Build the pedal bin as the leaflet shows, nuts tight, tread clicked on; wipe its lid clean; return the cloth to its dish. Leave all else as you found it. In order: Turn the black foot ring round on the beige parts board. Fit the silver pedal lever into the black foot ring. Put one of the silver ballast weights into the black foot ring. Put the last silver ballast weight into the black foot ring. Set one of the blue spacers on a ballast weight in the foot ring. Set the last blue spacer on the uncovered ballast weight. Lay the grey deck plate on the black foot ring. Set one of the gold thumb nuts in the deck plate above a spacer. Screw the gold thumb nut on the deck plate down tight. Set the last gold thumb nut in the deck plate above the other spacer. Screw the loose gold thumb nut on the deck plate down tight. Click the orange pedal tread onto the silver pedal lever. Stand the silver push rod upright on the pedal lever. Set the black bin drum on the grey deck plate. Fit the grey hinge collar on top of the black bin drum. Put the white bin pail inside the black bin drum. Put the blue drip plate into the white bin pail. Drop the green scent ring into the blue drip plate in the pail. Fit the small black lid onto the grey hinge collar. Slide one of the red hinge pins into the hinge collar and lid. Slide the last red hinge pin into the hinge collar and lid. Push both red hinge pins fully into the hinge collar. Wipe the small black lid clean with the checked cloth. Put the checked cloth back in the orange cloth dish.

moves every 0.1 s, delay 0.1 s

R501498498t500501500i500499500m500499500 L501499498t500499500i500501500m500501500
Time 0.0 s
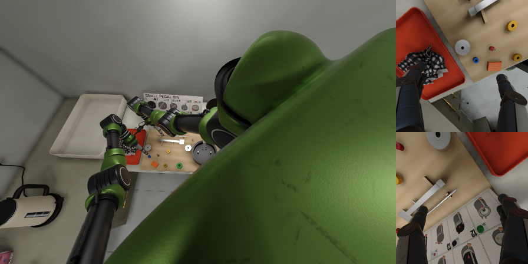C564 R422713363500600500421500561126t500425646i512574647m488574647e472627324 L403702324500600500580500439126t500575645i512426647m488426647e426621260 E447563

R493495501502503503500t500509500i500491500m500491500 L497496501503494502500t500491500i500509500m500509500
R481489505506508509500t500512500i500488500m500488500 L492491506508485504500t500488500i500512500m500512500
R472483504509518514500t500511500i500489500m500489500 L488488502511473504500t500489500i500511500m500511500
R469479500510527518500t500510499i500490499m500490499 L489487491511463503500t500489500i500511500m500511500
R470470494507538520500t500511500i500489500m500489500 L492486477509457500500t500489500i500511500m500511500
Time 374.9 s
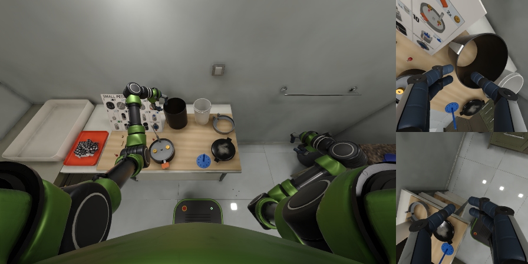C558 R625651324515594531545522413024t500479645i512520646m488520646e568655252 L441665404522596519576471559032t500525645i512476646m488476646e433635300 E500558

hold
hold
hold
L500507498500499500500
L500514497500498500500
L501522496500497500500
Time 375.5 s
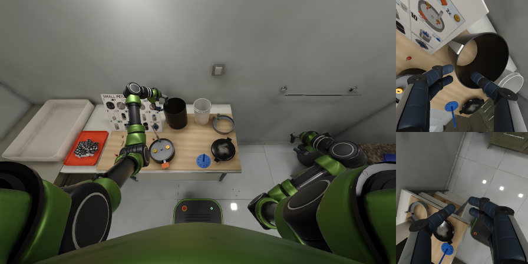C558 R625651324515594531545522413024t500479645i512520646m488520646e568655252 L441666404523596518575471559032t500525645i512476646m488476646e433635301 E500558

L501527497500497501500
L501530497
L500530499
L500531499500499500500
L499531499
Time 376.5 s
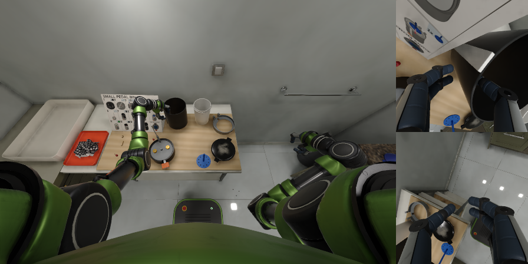C558 R625651324515594531545522413024t500479645i512520646m488520646e568655252 L441689404522596518573472562032t500525645i512476646m488476646e434638298 E500558

L500522499
L500514499
hold
hold
hold
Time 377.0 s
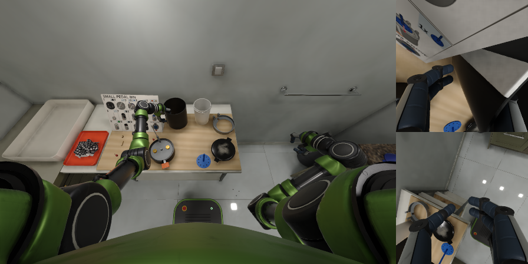C558 R625651324515594531545522413024t500479645i512520646m488520646e568655252 L441697404522596518573472562032t500525645i512476646m488476646e433637298 E500558

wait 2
Lt500496500i500504500m500504500
Li500505500m500505500
Lt500496500
Lt500496500i500505500m500505500
Lt500496500i500505500m500505500
Lt500496500i500505500m500505500
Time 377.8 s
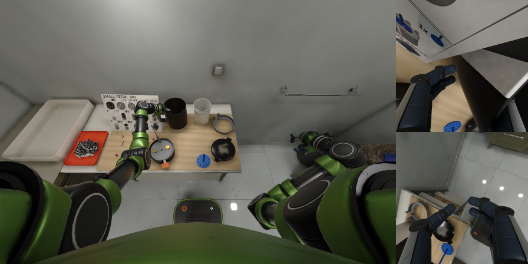C558 R625651324515594531545522413024t500479645i512520646m488520646e568655252 L441697404522596518573472562023t500521645i512481646m488481646e434637298 E500558

Lt500496500i500505500m500505500
Lt500496500i500505500m500505500
Lt500496500i500505500m500505500
Lt500496500i500505500m500505500
Lt500496500i500505500m500505500
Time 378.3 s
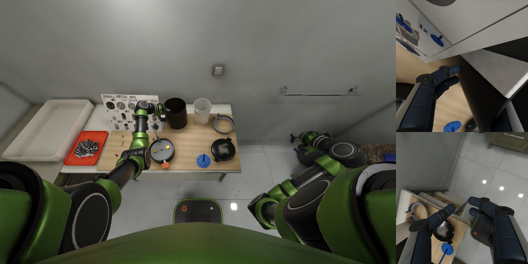C558 R625651324515594531545522413024t500479645i512520646m488520646e568655252 L441697404522596518573472562009t500515645i512488647m488488647e434637298 E500558

Lt500496500i500505500m500505500
Lt500496500i500501500m500501500
Lt500496500
L500500499t500496498i500505498m500506498
Lt500486492i500515493m500515493
Lt500477485i500523488m500523488
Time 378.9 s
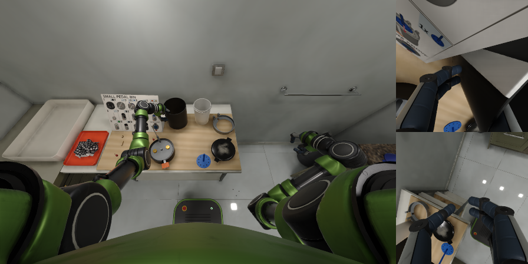C558 R625651324515594531545522413024t500479645i512520646m488520646e568655252 L441697404522596518573472562000t500509645i512492647m488491647e434637298 E500558

Lt500475483i500524486m500524486
Lt500475484i500523487
Lm500523487
hold
hold
hold
hold
L500497499
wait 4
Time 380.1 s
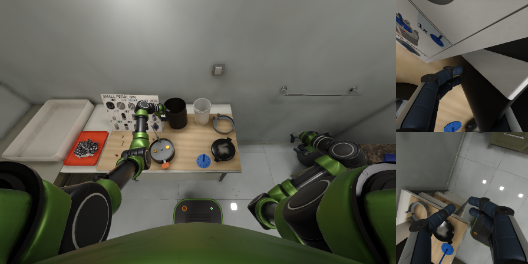C558 R625651324515594531545522413024t500479645i512520646m488520646e568655252 L441697404521596518573472562000t500507644i512494646m488494646e434637298 E500558

L500493498
L500489498
L500483498
L499480498
L499479499501500499500
L499482498
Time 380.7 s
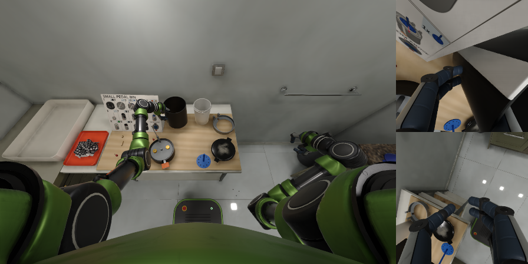C558 R625651324515594531545522413024t500479645i512520646m488520646e568655252 L441693403521596518573472562000t500507644i512494646m488494646e434637298 E500558

hold
hold
L500496499501500499500
hold
hold
hold
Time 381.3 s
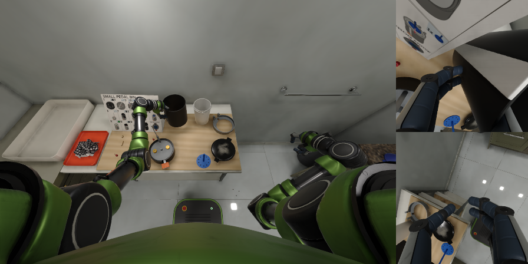C558 R625651324515594531545522413024t500479645i512520646m488520646e568655252 L441689403522596518573472562000t500507644i512494646m488494646e434638297 E500558

R500497499 L500496499
R500491499e501491501 L499489499e500490502
R500481499e501482501 L499480498e500481501
R500472499e501474501 L499471498e500473501
R500467498e502470502 L500466498e500470501
R500466498e502470502 L500465498e500469502
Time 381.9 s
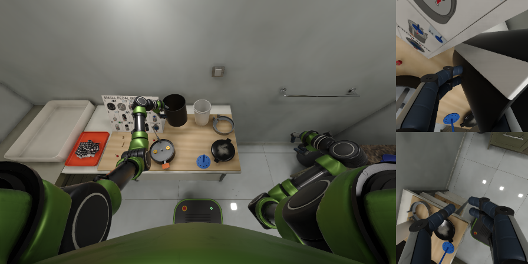C558 R625651324515594531545522413024t500479645i512520646m488520646e568654252 L441688403522596518573472562000t500507644i512494646m488494646e434638297 E500558

R500470498e500470500 L500469499e500469502
R500479499e498476499 L500477499e500474502
hold
hold
hold
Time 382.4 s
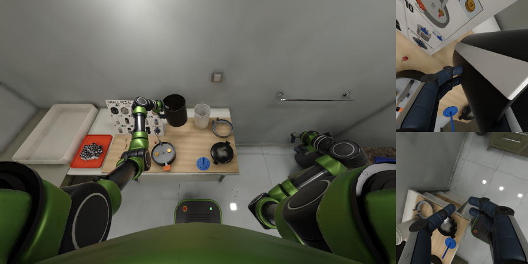C558 R625651324515594531545522413024t500479645i512520646m488520646e568654252 L441689404522596518573472562000t500507644i512494646m488494646e434638297 E500558

hold
L500491498501507499500
L500483497501515499500
L499471496501526499500
R499499498 L499462495501534499500
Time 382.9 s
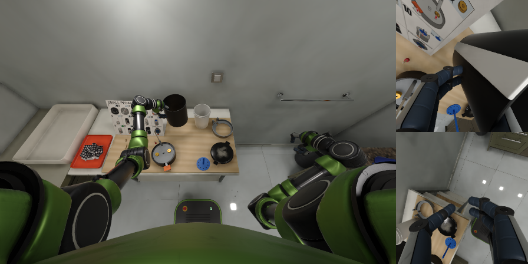C558 R625651324515594531545522413024t500479645i512520646m488520646e568655252 L441687403523596517578471555000t500507644i512494646m488494646e433637298 E500558

L499456495501540499500
L500453495501543499500
L500451494500545499500
L500451494501543500500
L501455493507531502500
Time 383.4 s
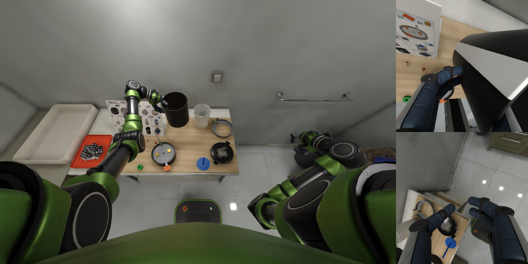C558 R625651324515594531545522413024t500479645i512520646m488520646e568654252 L441671401528596503596472507000t500507644i512494646m488494646e429623312 E500558

L501459492515517504500
L502462491522506505500
L502460489527503507500
L502457488532504510500
L502455488536507513500
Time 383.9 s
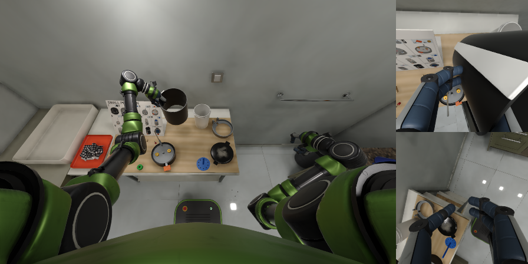C558 R625651324515594531545522413024t500479645i512520646m488520646e568655251 L441655399522595520597482482000t500507644i512495646m488494646e430625310 E500558

L502454488539511517500
L502455487542515523500
L503459486543519529500
L503467485538521532500
L502475486532522534500
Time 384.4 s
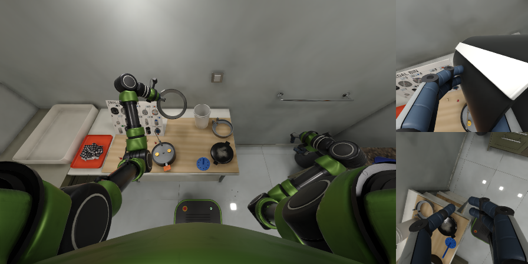C558 R625651324515594531545522413024t500479645i512520646m488520646e568655252 L442639396505575566590525465000t500507644i512496645m488494646e435639296 E500558

L502481486527521535500
L502485487523521536500t500476485i500520489
L502488487518521537500
L501490488513521538500
L501492488509521539500
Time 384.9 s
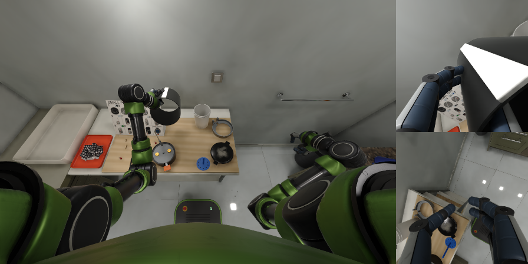C558 R625651324515594531545522413024t500479645i512520646m488520646e568655252 L442632393497549587554574461000t500507644i512496645m488494646e441646285 E500558

L501493488507521540500
L501493488507521540500
L501493488505521541500
L501494487500521544500
L501494486493521547500
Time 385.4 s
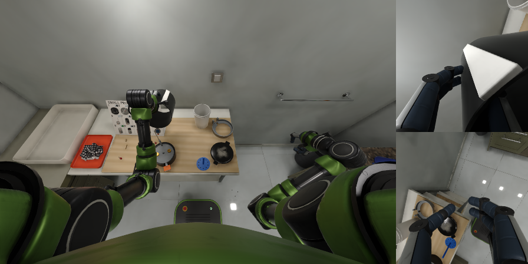C558 R624651324515594531545522413024t500479645i512520646m488520646e568655252 L443629389499538592496592462000t500507643i512496646m488495646e444648279 E500558

L502495486488521549500
L502495486486521550500
L503495486485520550500i500522487
L503495485483520551500
L503496482477517550500
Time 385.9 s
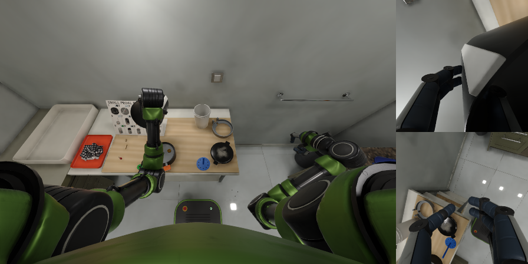C558 R624651324515594531545522413024t500479645i512520646m488520646e568655252 L444628384496551586431561461000t500507643i512494646m488496645e449648280 E500558

L503496480470515549500
L504496478466512548500i500524486m500520489
L505496476463510547500
L506497470460508545500
L507497464458507541500
